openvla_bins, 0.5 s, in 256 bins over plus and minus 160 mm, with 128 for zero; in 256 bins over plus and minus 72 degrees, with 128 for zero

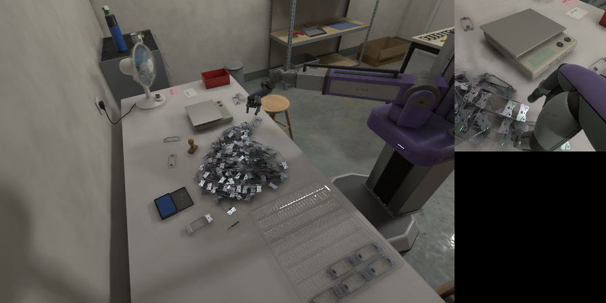R 135 -219 1275, -14 96 25, -70 -28 65, 25, tips 15 17 122, 15 78 123, 6 36 87, -8 32 78, -18 32 70. Base. Camera 819, -9 -73 -68

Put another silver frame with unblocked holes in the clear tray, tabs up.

115 164 162 126 116 135 66 128 128 128 128 128 128 128 128 128 128 128 128 128 128 128 128 128 128
